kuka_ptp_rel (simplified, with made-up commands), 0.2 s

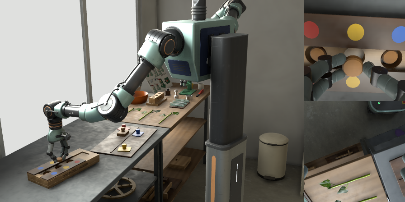R joints -28 119 129 -87 50 135, 366 -365 294, 0 0 -100, 0 100 0, 126, tips 0 -75 146, 12 74 147, -12 74 147. L joints 12 37 70 36 -86 -94, 458 514 82, 0 0 -100, -14 99 0, 22, tips 0 20 146, 12 -19 147, -12 -20 147. Torso joints 855. Base. Camera -871 1300 770, 66 -70 -27, -73 -68 -2

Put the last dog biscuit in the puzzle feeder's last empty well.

R: PTP_REL {A1 -0.08, A2 0.11, A3 -0.10, A4 0.12, A5 -0.12, A6 -0.10}
L: PTP_REL {A1 1.32, A2 -1.43, A3 -3.91, A4 -0.98, A5 2.08, A6 -1.94}
L: GRIP(7.1)
